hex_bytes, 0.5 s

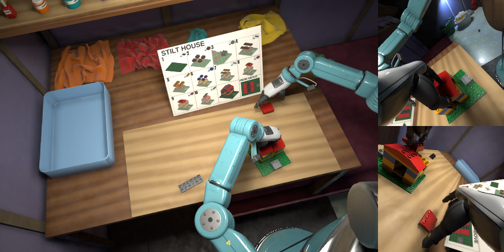R 270 1001 622, 0 100 0, -96 0 -28, 72, tips 15 -12 123, 15 106 124, 6 43 75. L 218 948 405, 0 100 0, -92 0 -40, 26, tips 14 -17 124, 15 -72 125, 6 -45 63. Base. Camera 1851, -6 89 46, 100 7 0

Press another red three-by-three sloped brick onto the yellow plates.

80B80085C7FE80081D7B58008BD80D80270980F8008008008397F88429F77F7757DE57E59018877D372288D8007F37F4800800800
